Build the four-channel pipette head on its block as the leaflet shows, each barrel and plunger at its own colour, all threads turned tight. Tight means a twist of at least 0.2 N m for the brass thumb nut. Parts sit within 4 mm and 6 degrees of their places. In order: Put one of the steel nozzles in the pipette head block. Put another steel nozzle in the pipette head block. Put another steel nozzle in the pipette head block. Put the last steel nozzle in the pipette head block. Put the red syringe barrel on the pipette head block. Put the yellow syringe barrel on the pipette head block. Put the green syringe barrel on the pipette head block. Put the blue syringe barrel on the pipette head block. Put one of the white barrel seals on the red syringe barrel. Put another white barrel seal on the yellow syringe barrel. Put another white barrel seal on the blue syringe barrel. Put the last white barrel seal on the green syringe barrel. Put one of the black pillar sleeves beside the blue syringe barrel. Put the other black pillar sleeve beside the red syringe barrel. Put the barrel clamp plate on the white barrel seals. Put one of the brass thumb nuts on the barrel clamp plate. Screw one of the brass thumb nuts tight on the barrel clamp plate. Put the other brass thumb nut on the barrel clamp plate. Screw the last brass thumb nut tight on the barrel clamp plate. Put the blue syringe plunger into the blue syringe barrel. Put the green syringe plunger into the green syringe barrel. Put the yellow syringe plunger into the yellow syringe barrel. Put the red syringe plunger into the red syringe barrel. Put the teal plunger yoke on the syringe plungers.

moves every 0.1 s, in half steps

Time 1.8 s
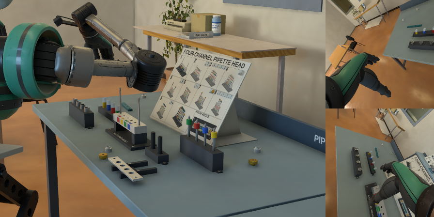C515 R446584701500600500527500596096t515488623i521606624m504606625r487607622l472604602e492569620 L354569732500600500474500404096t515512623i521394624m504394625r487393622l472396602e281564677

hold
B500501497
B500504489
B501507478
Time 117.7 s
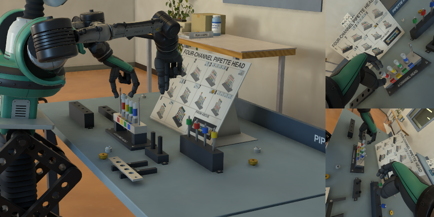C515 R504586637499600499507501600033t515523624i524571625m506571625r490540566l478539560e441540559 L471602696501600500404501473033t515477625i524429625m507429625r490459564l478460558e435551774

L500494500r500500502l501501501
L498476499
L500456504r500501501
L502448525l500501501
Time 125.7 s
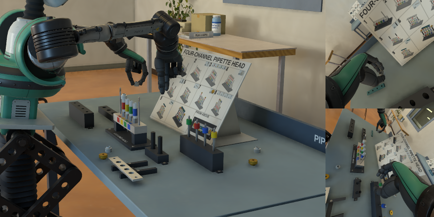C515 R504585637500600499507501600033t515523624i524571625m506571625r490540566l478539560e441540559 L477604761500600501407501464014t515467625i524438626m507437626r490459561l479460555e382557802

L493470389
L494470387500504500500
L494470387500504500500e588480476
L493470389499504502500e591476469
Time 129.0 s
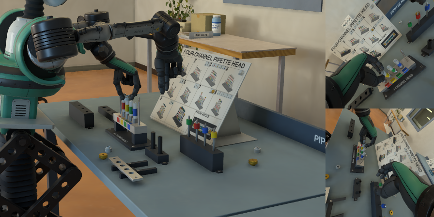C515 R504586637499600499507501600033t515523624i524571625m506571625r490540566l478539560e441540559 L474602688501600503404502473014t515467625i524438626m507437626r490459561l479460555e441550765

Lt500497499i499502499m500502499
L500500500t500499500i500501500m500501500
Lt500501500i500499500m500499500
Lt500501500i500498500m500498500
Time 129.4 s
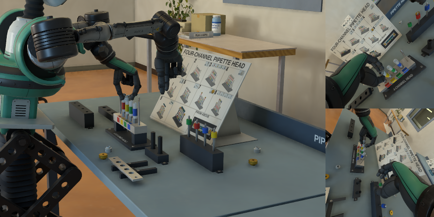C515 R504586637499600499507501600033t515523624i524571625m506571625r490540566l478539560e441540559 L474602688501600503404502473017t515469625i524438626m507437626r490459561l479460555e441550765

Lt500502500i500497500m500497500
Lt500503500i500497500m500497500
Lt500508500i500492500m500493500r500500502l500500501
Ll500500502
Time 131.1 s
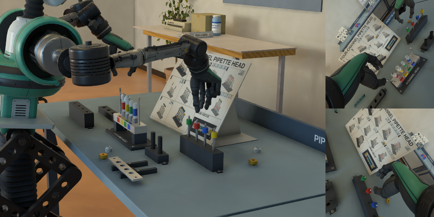C515 R534602643499600499549501587033t515523624i524571625m506571625r490540566l478539560e461555565 L469583702502600502400502497033t515477625i523429625m506429626r490460566l479461560e427541781

R594548516501538498500 L476500572499538502500
R595548517501538498500 L476500572499538502500
R595550517498540499500 L474498572499538502500
R593550518498540499500 L473498573499538502500
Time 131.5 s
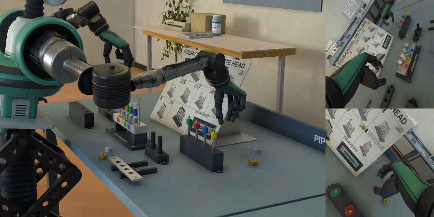C515 R554613647498600499571502571033t515523624i524571625m506571625r490540566l478539560e472570575 L463583717501600501403501524033t515477625i523429625m506429626r490460566l479461560e405550797

R593548518499538497500 L475500574497538501500
R591546517499538497500 L476500572497536501500
R586544515499536497500 L477498569500536500500
R571536513499530497500 L482498560500532500500
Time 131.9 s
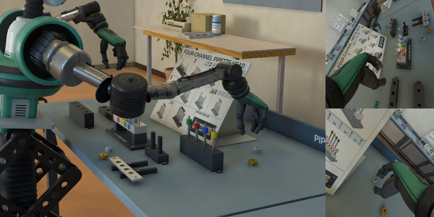C515 R572623650498600500586502550033t515523624i524571625m506571625r490540566l478539560e482579589 L458583732502600500412501548033t515477625i523429625m506429626r490460566l479461560e381555802

R551526508499520497500 L486498546500524500500
R531516505499512497500 L489500528499514502500
L495500511
L499500502502502501500
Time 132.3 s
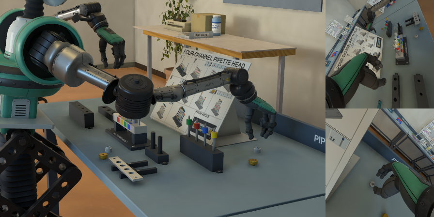C515 R577626651499600499590501544033t515523624i524571625m506571625r490540566l478539560e485581596 L456583737501600499417501556033t515477625i523429625m506429626r490460566l479461560e372556802

hold
hold
R502498501
hold
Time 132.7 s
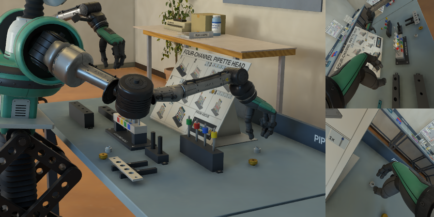C515 R577626651499600499590501544033t515523624i524571625m506571625r490540566l478539560e485581595 L456584737501600500417501556033t515477625i523429625m506429626r490460566l479461560e373556802

hold
hold
R498518499500502500500
R496536498e497504497
R496544498
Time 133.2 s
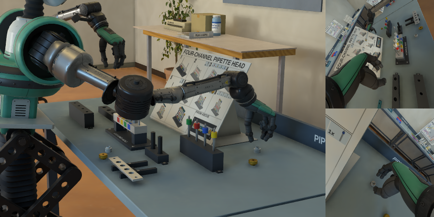C515 R577630651499600499590501543033t515523624i524571625m506571625r490540566l478539560e485582595 L456584737501600500417501556033t515477625i523429625m506429626r490460566l479461560e373556802

R499540497
R500532500
R499520502
R500508500
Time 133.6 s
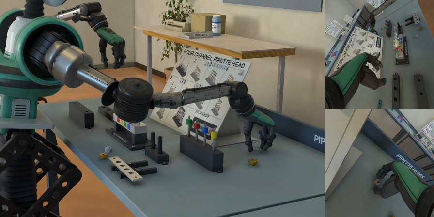C515 R577636651499600499590501543033t515523624i524571625m506571625r490540566l478539560e484584596 L456583737501600500417501556033t515477625i523429625m506429626r490460566l479461560e373556802

hold
hold
hold
Rt500504500i500495500m500495500
hold
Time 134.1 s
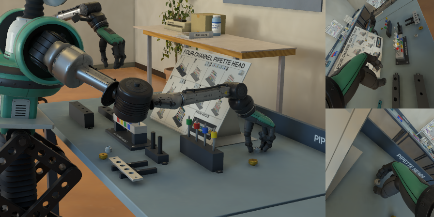C515 R577637651499600499590501543028t515525624i524568625m506568625r490540566l478539560e484584596 L456584737501600500417501556033t515477625i523429625m506429626r490460566l479461560e373556802

Rt500504500i500495500m500495500
Rt500504500i500495500m500495500
Ri500495500m500495500
Rt500503500i500495500m500495500
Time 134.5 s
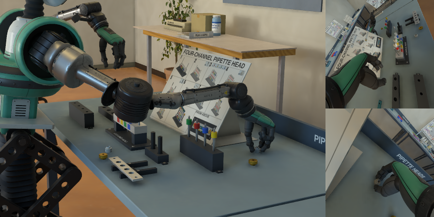C515 R577637651499600499590501543018t515529624i524563626m506563625r490540566l478539560e484584596 L456584737501600500417501556033t515477625i523429625m506429626r490460566l479461560e373556802

Rt500503500i500494500m500495500
Rt500504500i500494500m500495500
Rt500501499i500499499m500499499
Rt500505499i499499499m500499499r500500498l500500498
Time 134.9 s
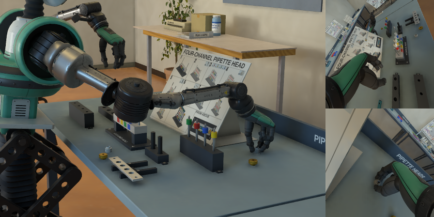C515 R577637651499600499590501543015t515529624i524559626m506559626r490540566l478539560e484584596 L456584737501600500417501556033t515477625i523429625m506429626r490460566l479461560e373556802

Rr500500497
Rt500506499i500497499m500497499r500500497l501500497
Rr500500497
Rl501501498
